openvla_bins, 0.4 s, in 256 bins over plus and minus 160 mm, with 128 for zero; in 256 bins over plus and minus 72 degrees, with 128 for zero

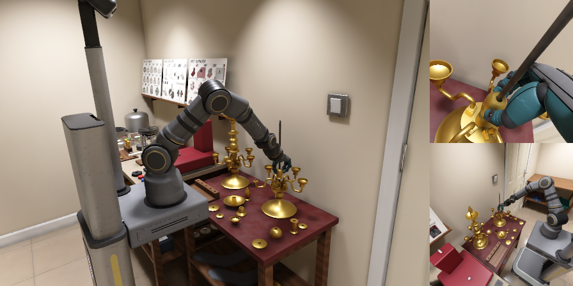R 280 121 1249, -6 81 59, 94 -15 30, 25, tips 13 20 104, 20 58 105, 6 58 105. Base. Camera 704, -6 -95 -31

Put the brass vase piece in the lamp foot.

128 135 131 128 128 128 33 128 128 128 128 128 128 128 128 128 128 128 128
